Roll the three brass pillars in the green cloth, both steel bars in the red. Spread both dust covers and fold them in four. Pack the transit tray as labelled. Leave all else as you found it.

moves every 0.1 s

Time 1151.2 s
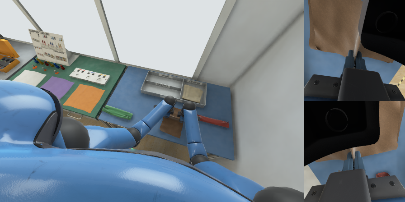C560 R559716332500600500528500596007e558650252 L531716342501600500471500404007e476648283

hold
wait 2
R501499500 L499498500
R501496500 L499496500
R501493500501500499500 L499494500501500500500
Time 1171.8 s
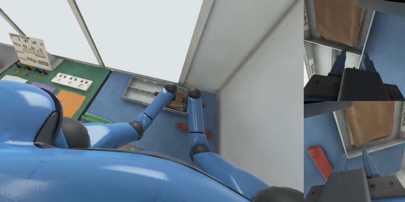C560 R566696354506598520529479593040e559647263 L534696364506598520471521406040e479645291

R504500495499507501500 L501500497499500501500
R505500494500510501500 L502501496
R506501492500512502500 L503501495
R508501490500515502505 L502501493499500500505
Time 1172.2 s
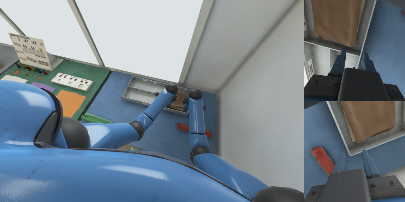C560 R568696351506598519542481588040e559648261 L535696362505598519471520406040e480645290

R509500489500516502500 L502500492
R509501489500517503500 L503500492499500500500
R508501488499517503500 L503501493499500501500
R509501489499517503500 L503501493498500501500
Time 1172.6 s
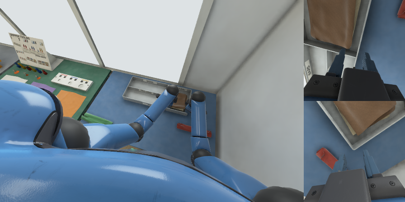C559 R572697347507598516564483575045e560649258 L536697359505598518471518406045e480645289

R509501489500517503500 L503501493
R509501488500517502505 L503501493499500500505
R509501489499517502500 L502501492
R509501489499517503500 L502500492499500500500
